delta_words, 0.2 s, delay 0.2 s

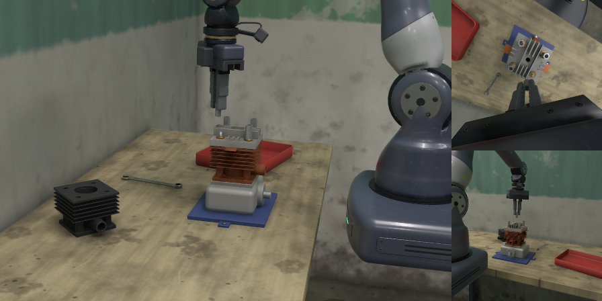R -7 249 1221, 0 100 -1, 50 0 -86, 11. Base. Camera 1238, 1 27 96, 100 -3 0

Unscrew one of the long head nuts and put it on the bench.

R left 34 up 4 away 85 cw 15 close 11 B500500500
